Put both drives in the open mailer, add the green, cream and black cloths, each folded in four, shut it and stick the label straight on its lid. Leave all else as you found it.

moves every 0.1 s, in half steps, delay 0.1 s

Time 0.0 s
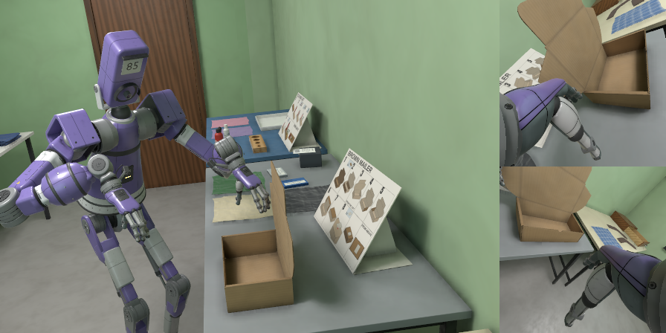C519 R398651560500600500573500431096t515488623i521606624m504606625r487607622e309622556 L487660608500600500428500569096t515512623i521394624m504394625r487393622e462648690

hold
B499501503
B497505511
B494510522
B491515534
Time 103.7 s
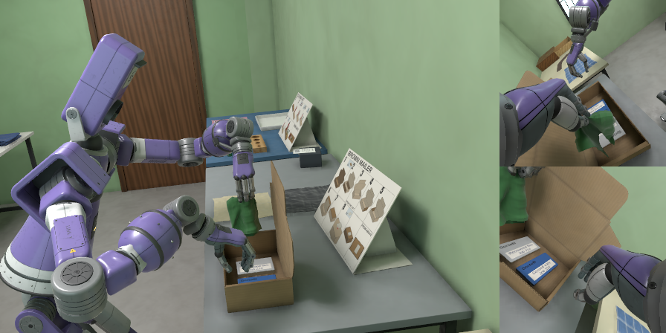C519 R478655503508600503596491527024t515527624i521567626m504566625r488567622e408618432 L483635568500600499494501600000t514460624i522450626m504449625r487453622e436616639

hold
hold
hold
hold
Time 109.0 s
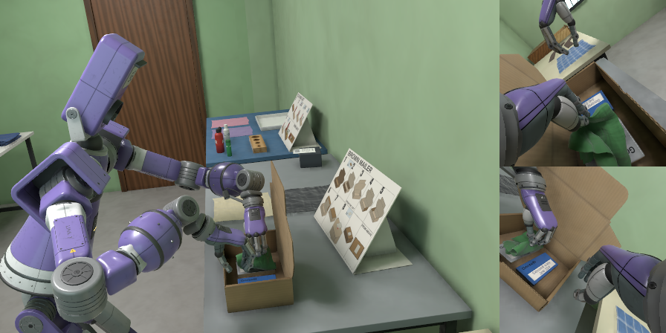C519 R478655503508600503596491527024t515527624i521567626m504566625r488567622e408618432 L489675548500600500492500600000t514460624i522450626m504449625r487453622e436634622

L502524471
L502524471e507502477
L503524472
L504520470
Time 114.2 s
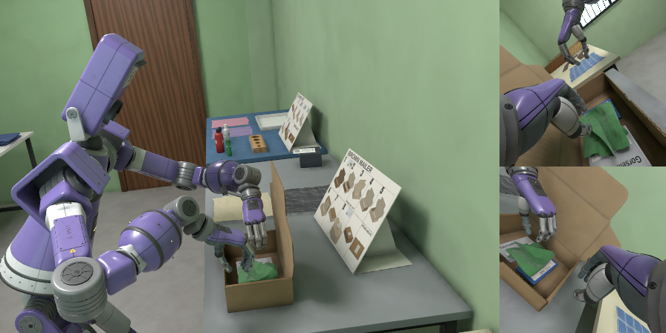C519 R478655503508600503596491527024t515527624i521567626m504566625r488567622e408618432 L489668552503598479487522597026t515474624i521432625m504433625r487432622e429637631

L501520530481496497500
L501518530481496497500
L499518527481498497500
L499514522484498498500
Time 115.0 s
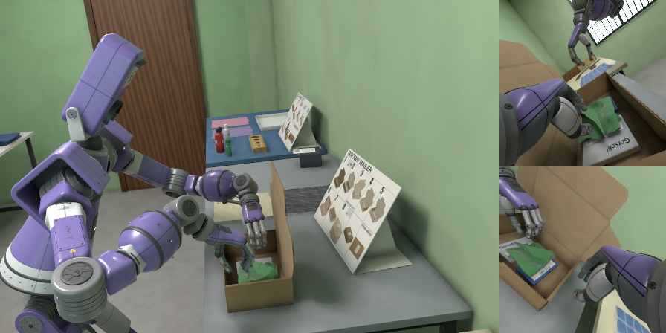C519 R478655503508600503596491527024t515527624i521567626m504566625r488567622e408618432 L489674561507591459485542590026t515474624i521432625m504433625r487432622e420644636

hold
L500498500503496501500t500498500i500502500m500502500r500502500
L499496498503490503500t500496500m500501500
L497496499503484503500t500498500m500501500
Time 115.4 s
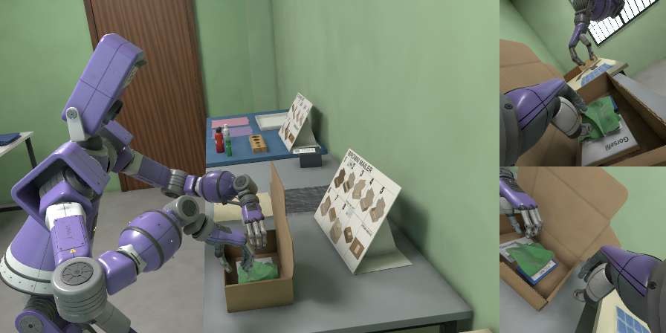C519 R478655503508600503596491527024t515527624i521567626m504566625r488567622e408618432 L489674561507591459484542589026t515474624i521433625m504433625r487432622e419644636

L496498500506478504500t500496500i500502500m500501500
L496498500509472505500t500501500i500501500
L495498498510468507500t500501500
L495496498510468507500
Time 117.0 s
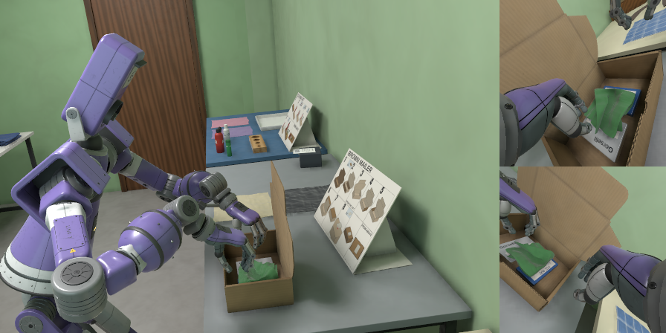C519 R478655503508600503596491527024t515527624i521567626m504566625r488567622e408618432 L486673562512599493414514549022t515472624i521435625m504435625r487434622e415649634

L498504501501468508500
L499506498501466508500
L500508500503466507500
L500508500503466507500
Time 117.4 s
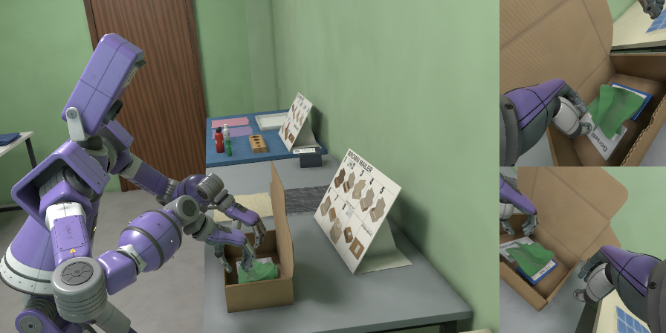C519 R478655503508600503596491527024t515527624i521567626m504566625r488567622e408618432 L486673562508600496404508527022t515472624i521435625m504435625r487434622e416652628

L500510500501468508500
L499514498501466508500
L500518500503468507500
L500528500502478505500e503506481
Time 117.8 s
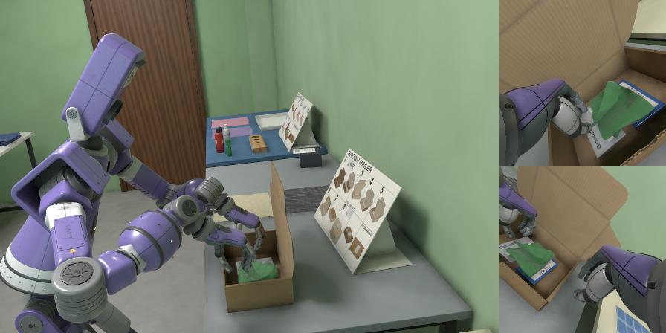C519 R478655503508600503596491527024t515527624i521567626m504566625r488567622e408618432 L485675562503600499400503503022t515472624i521435625m504435625r487434622e417654620

L500536500502488504500
L500540500
L499536498500498500500
L500524500
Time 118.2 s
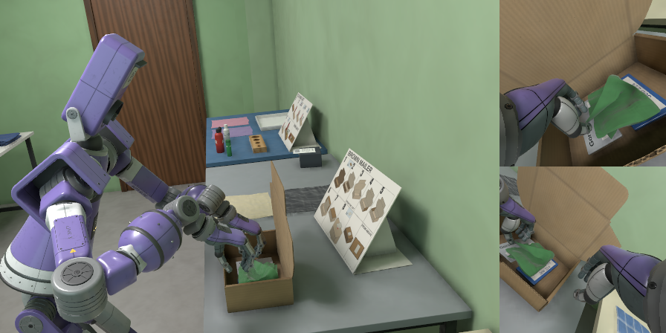C519 R478655503508600503596491527024t515527624i521567626m504566625r488567622e408618432 L485682562500600500400500492022t515472624i521435625m504435625r487434622e416656617

hold
hold
hold
L502498499t500495500i500505500m500504500r500505500
L501498497
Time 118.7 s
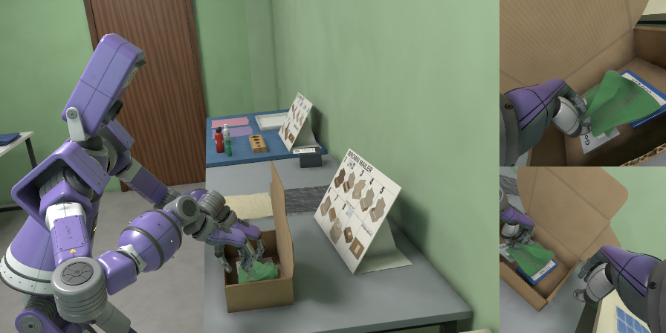C519 R478655503508600503596491527024t515527624i521567626m504566625r488567622e408618432 L485685562500600500400500491022t515472624i521435625m504435625r487434622e415657617

L503498497i500505500m500505500r500505500
Lt500496500i500505500m500505500r500505500
L501500497t500496500i500505500m500505500r500505500
Lt500496500i500505500m500505500r500505500
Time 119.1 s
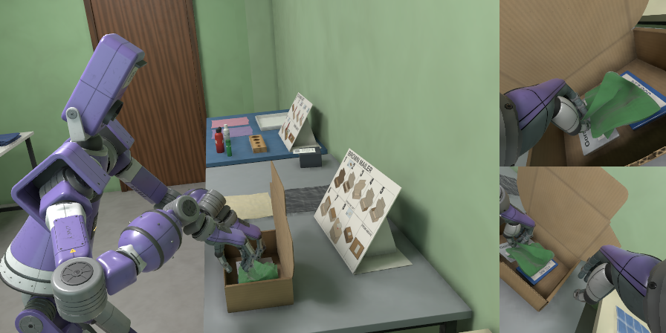C519 R478655503508600503596491527024t515527624i521567626m504566625r488567622e408618432 L486685561500600500400500492011t515467624i521441626m504440625r487440622e416657617

Lt500496500i500506500m500505500r500506500
Lt500496500i500506500m500505500r500505500
Lt500496500m500505500r500505500
Lt500496500i500506498m500505500r500506500
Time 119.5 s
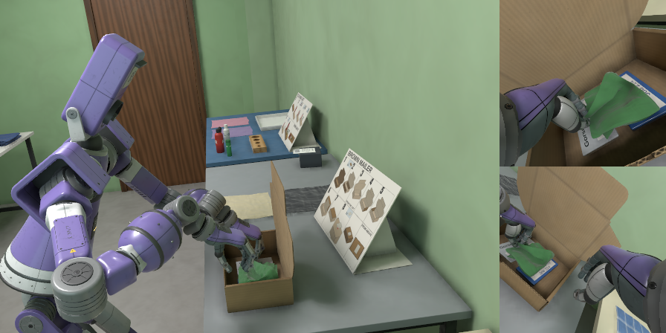C519 R478655503508600503596491527024t515527624i521567626m504566625r488567622e408618432 L486685561500600500400500492000t515462624i521447626m504446625r487447622e416657617

Lt500494500m500505500r500505500
Lt500493500m500505500
Lt501492498i500505499m500502499
Lt502479492i499512496m501506497
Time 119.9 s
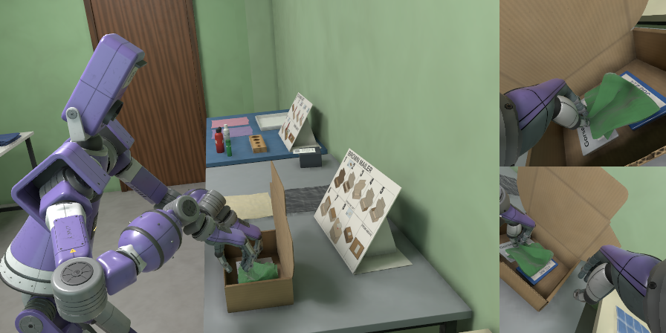C519 R478655503508600503596491527024t515527624i521567626m504566625r488567622e408618432 L486685561500600500400500492000t515461626i521449626m504451627r487453622e416657617

Lt503468485i498519492m501509495
L503498501499500498500t504466482i497521490m501510494
L504494500500500496500t505469484
L507492501501500493500t506471485
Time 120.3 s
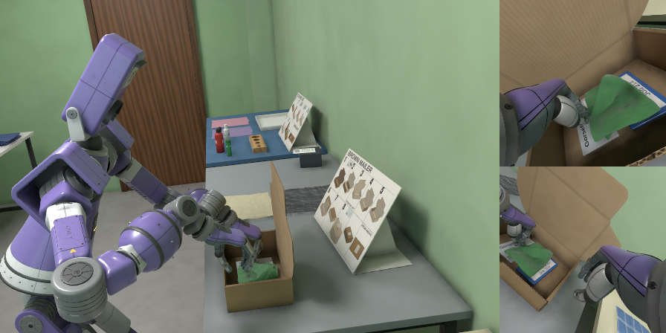C519 R478655503508600503596491527024t515527624i521567626m504566625r488567622e408618432 L486685561501600500400501492000t512455623i521450625m502452626r487453622e416657617

L511490500501500493500
L513492501500500491500
L513494501500500489500
L514498502501500488500
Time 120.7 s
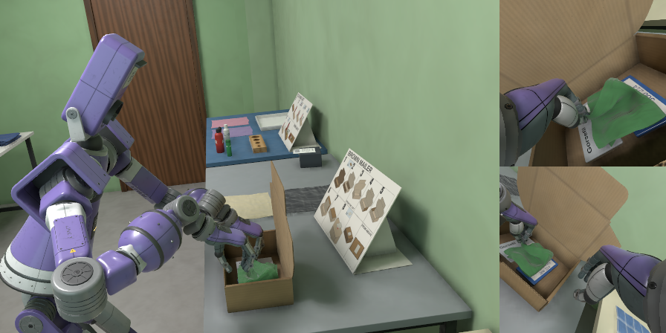C519 R478655503508600503596491527024t515527624i521567626m504566625r488567622e408618432 L489683561506600501401506492000t512454623i521450626m502452625r487453622e416656617

L513498501501500488500m503509495
L513500501501500488500
L513502501501500488500
L514502502500500491500m501512493
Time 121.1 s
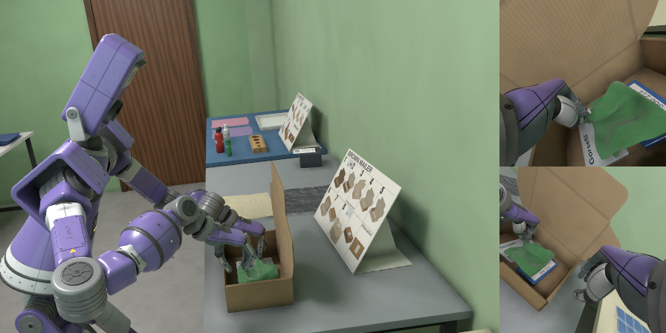C519 R478655503508600503596491527024t515527624i521567626m504566625r488567622e408618432 L491682561513599501401514492000t512454623i521450625m504450627r487453622e415657617

L512500501500500491500
L509498500
L504500500500500496500
hold
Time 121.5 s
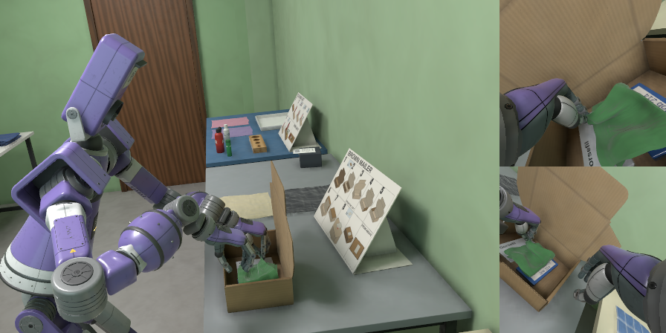C519 R478655503508600503596491527024t515527624i521567626m504566625r488567622e408618432 L494683562519598502402520492000t513454623i521450625m505450627r487453622e415657618

hold
hold
L503500501501500497500
L503502501500500496500
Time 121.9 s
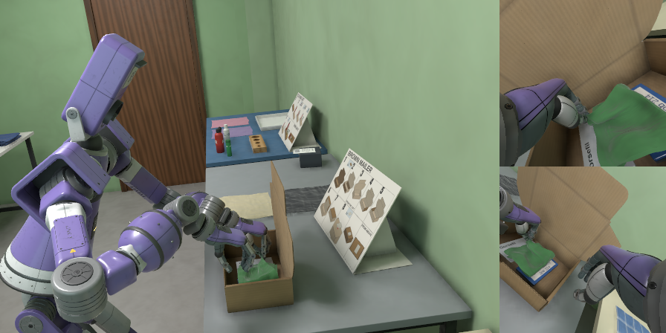C519 R478655503508600503596491527024t515527624i521567626m504566625r488567622e408618432 L494682562521598502403521492000t513454623i521450625m505450627r487453622e415657618

L504502500500500496500
L506502499501500493500
L509502500500500491500
L509506500500500491500
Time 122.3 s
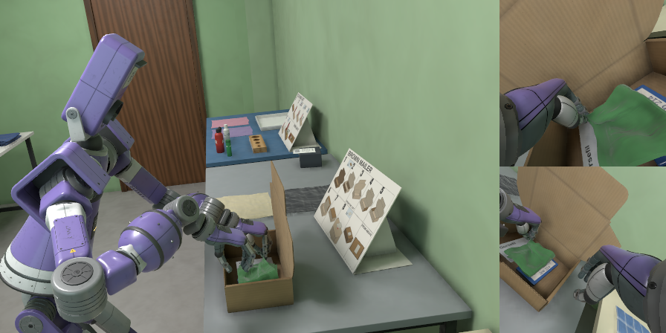C519 R478655503508600503596491527024t515527624i521567626m504566625r488567622e408618432 L496683562525597502403525492000t513455623i521451625m505450627r487453622e414657618

L510504502500500491500
L511504500500500491500
L509504500500500491500
L509504500500500491500
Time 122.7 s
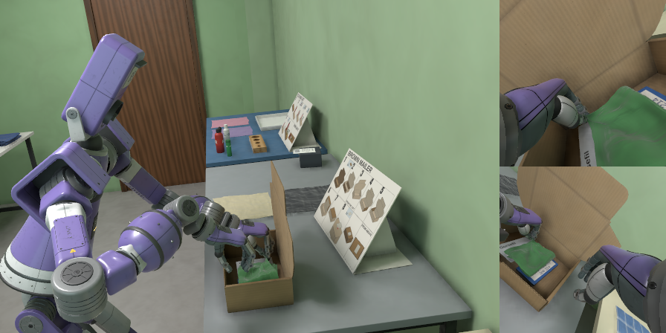C519 R478655503508600503596491527024t515527624i521567626m504566625r488567622e408618432 L498684562531595502405531492000t513455623i521451625m505450627r487453622e413658618

L510504502500500491500
L509502500501500493500e502498504
L506502499501500493500
L504500500
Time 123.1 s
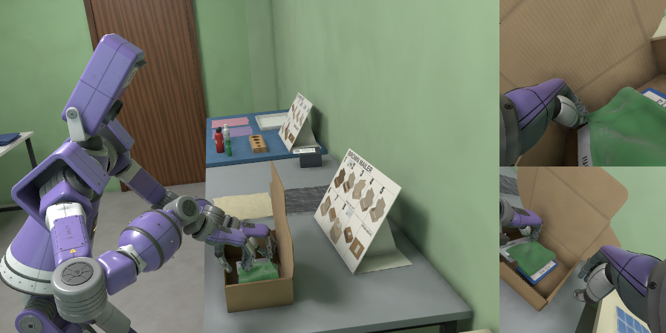C519 R478655503508600503596491527024t515527624i521567626m504566625r488567622e408618432 L500684562536593503407536492000t513455623i521451625m505450627r487453622e413658618

L503502501
hold
hold
hold
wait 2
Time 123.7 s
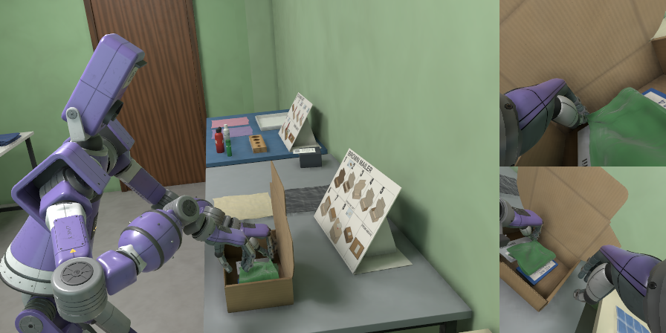C519 R478655503508600503596491527024t515527624i521567626m504566625r488567622e408618432 L501684562537593503408537492000t513455623i521451625m505450627r487453622e413658618

Lt506474487i498518492m500511494
L498502501t504486493i499508496m500504496r500495500
Lt503504499i500495499m499494498r500490500
Lt503513501i500489500m500495497r500487500
Lt503515502i500487500m500490499r500490500
Lt503515502i499489500m500492500r500494500
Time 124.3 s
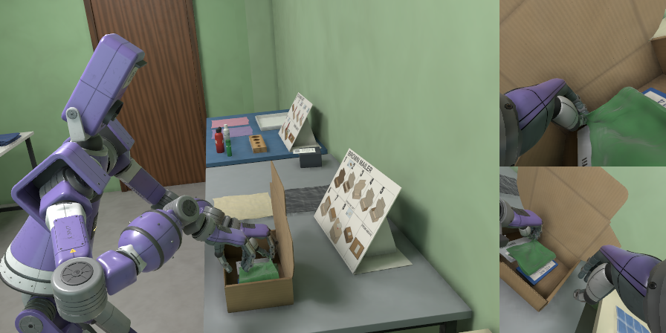C519 R478655503508600503596491527024t515527624i521567626m504566625r488567622e408618432 L500684562537593503408537492002t514461623i521444625m504444624r487442622e413658618

Lt501505501i500496500m500493501
Lt500501500i500501500m500496501
Lt500498500
hold
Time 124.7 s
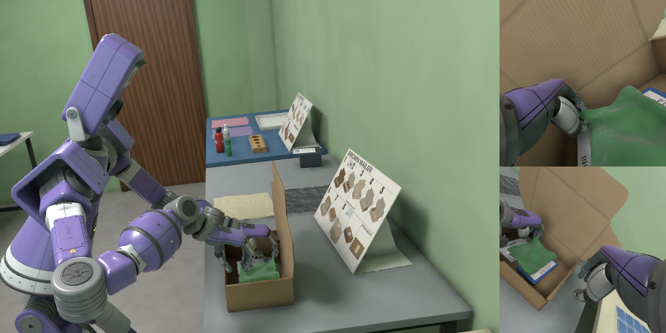C519 R478655503508600503596491527024t515527624i521567626m504566625r488567622e408618432 L500685562537593503408537492017t515470625i521437625m504438625r487438622e413658618

L500500500
L498500501t500499500
Lm500499501
Lm500501500
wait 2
L499498507t500505500i500495500m500496500r500495500
L496494515
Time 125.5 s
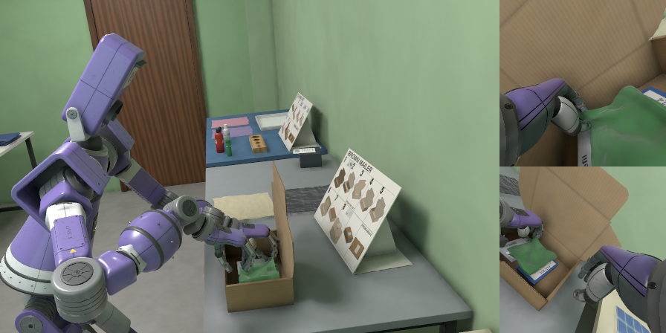C519 R478655503508600503596491527024t515527624i521567626m504566625r488567622e408618432 L500685562537593503408537492014t515468624i521439625m504438625r487438622e412658619

L493488523
L491482524499500503500
L488470521500500509500
L483460516499500513500
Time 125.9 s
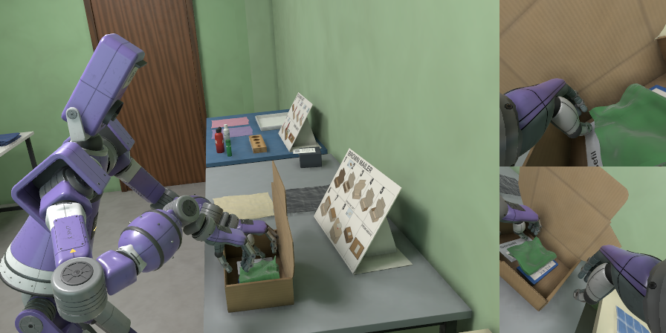C519 R478655503508600503596491527024t515527624i521567626m504566625r488567622e408618432 L498682567536593503407536492024t515472624i521434625m504434625r487434622e411657623

L480454514500500515500e517482514
L476454511498500516500e519482513
L474456512498500516500
L473460514499500518500
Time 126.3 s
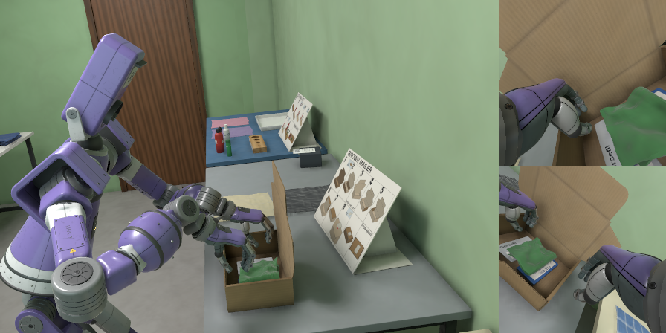C519 R478655503508600503596491527024t515527624i521567626m504566625r488567622e408618432 L494673569527596502404527492024t515473624i521434625m504434625r487433622e414655625

L472462517499500518500
L471464518499500518500
L469468518497500519500
L467468519497500519500
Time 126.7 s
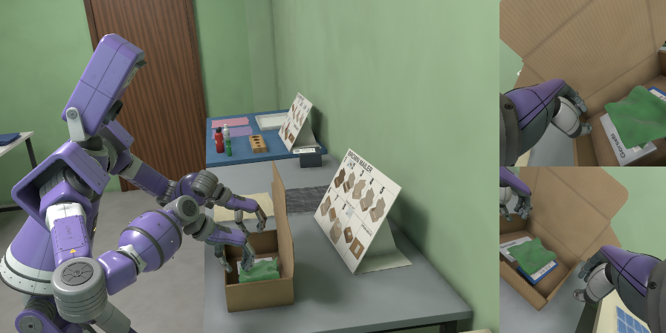C519 R478655503508600503596491527024t515527624i521567626m504566625r488567622e408618432 L488666572516599501402516492024t515473624i521434625m504434625r487433622e416652627

L466472517499500518500
L470478516500500515500
L477484513500500511500
L484490509499500507500
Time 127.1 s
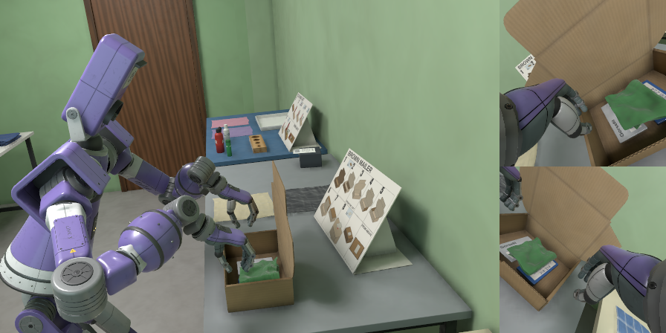C519 R478655503508600503596491527024t515527624i521567626m504566625r488567622e408618432 L481660576504600500400504492024t515473624i521434625m504434625r487433622e418650629

L492494506500500504500
hold
hold
hold
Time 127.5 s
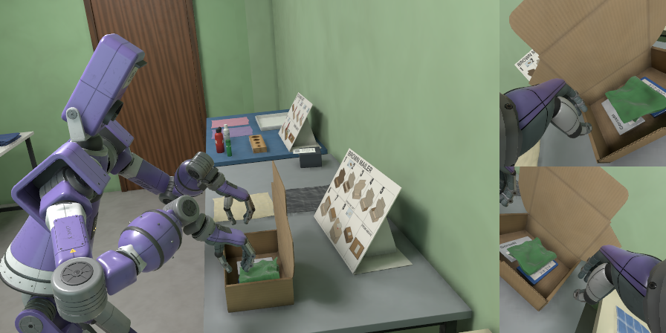C519 R478655503508600503596491527024t515527624i521567626m504566625r488567622e408618432 L479659577500600500400500492024t515473624i521434625m504434625r487433622e418650629

hold
B500503500
B500505500
B499508500
B499511500
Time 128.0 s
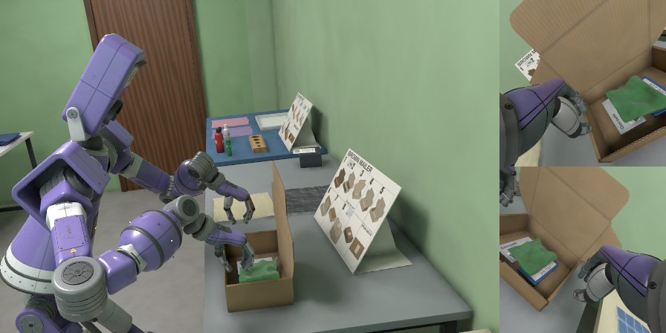C519 R478655504508600503596491527024t515527624i521567626m504566625r488567622e408618433 L478659579500600500400500492024t515473624i521434625m504434625r487433622e418650630

B499514500
B499517500
B499519500
B499522500
